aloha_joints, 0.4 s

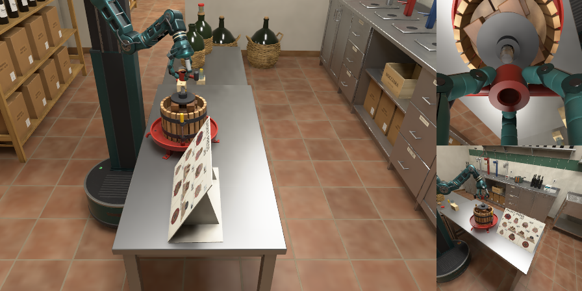R joints -68 27 103 -20 -95 -154, 292 420 341, -2 1 -100, -83 -55 1, 35, tips 0 -25 151, 22 12 151, -24 14 152. Torso joints 829. Base. Camera 1760 592 982, -82 -1 -57, -2 100 2
[-1.179, 0.468, 1.789, -0.353, -1.650, -2.679, 0.24, 0.000, -0.025, 0.151, 0.022, 0.012, 0.151, -0.024, 0.014, 0.152, 0.829, 0.000, 0.000, 0.000]

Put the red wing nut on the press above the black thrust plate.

[-1.153, 0.473, 1.773, -0.362, -1.634, -2.682, 0.14, 0.000, -0.004, 0.140, -0.006, -0.002, 0.135, 0.006, -0.005, 0.133, 0.829, 0.000, 0.000, 0.000]
